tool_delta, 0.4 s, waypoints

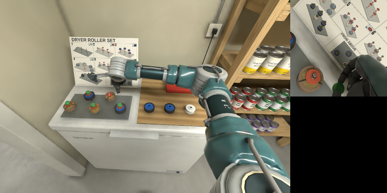R -149 458 494, -1 100 0, -31 -1 95, 7, tips 18 31 107, 18 62 108, 6 44 65, -10 41 58, -21 39 52. Base. Head -26 46. Camera 552, 0 72 69, 100 0 0

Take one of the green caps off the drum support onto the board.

R404480501500500500493t500506496i502491495m500501498r499501498l500501499 B500500500
